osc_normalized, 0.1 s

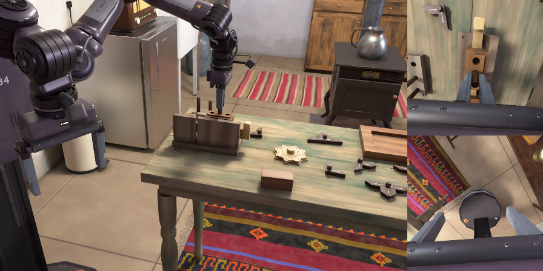R 443 27 284, 0 0 -100, 0 -100 0, 110. L 227 639 158, -1 0 -100, 51 -86 0, 12. Base. Camera 989 -182 660, -62 61 -49, 69 72 1

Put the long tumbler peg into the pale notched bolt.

[0.000, 0.000, 0.000, 0.000, 0.000, 0.000, -1.00, 0.000, 0.001, -0.035, 0.000, 0.000, 0.000, 1.00, 0.000, 0.000, 0.000]
